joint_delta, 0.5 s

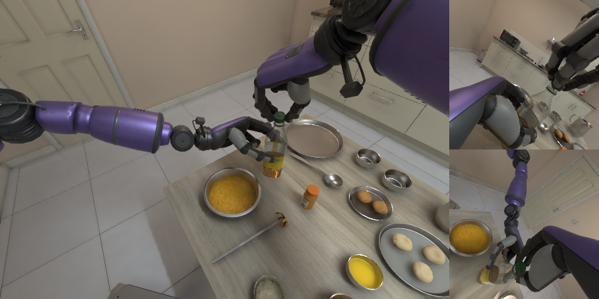R joints -30 118 54 94 130 -61 -55, 791 -485 297, 26 -9 -96, 31 95 0, 26, tips 26 54 217, 42 105 219, 10 107 219, -18 76 98, -39 73 89. L joints 109 -11 -120 67 140 10 50, 802 -478 130, -24 -91 -34, -97 25 1, 68, tips 27 -33 217, 41 -128 219, 10 -127 218, -18 -75 98, -39 -73 89. Torso joints 259. Camera 259 -457 679, 67 20 -72, 22 -97 -7

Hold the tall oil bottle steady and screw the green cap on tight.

R428572512349622381475486t502523493i498488496m500488495r500501500l501499500 L500500500501499501499485t501478497i499512498m500510497r500499500l501500501
